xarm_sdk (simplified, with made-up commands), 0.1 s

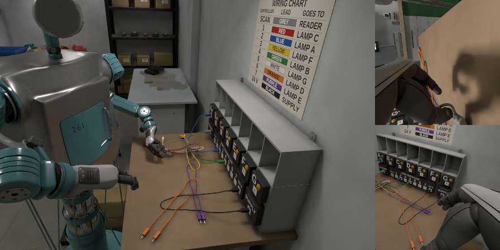R 362 -199 296, -24 46 -85, 82 57 8, 96, tips 15 -12 123, 21 106 124, 4 106 125. L 246 320 39, 70 9 -71, -13 99 0, 18, tips 16 -24 125, 15 -70 126, 7 -43 74. Base. Camera 683 -536 692, -30 84 -46, 93 36 3
right.set_servo_cartesian([362.0, -199.1, 295.5, 174.7, -31.2, 127.7])
right.set_gripper_position(850)
right.move_thumb(15.1, -12.0, 123.1)
right.move_index(21.2, 105.6, 124.2)
right.move_middle(4.1, 106.3, 125.3)
left.set_servo_cartesian([245.7, 319.7, 39.1, -179.9, 44.9, -172.2])
left.set_gripper_position(158)
left.move_thumb(15.5, -23.7, 124.7)
left.move_index(15.2, -69.9, 125.8)
left.move_middle(6.7, -43.3, 74.2)
base.move(0.0, 0.0, 0.0)

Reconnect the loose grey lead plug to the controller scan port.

right.set_servo_cartesian([361.9, -199.1, 295.5, 174.7, -31.1, 127.7])
right.move_thumb(15.0, -12.0, 123.1)
left.set_servo_cartesian([243.7, 319.5, 62.1, -179.9, 45.0, -172.2])
left.move_thumb(15.4, -24.2, 124.7)
left.move_index(15.1, -70.1, 125.8)
left.move_middle(6.6, -43.3, 74.2)
base.move(0.1, 0.0, 0.0)
